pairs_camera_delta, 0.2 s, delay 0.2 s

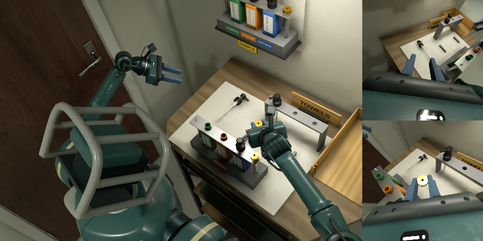R 254 13 1170, -3 -30 95, 96 -26 -5, 25. L -11 -166 1338, 92 21 34, 3 81 -59, 36. Base. Camera 1203, -20 -57 -80

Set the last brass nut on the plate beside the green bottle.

R: position x=-97 y=-36 z=+15 rotation rx=-1.2 ry=-4.2 rz=-5.9 grip=-8 | L: position x=+0 y=+0 z=+0 | base forward=+0 left=+0 turn_left=+0.0
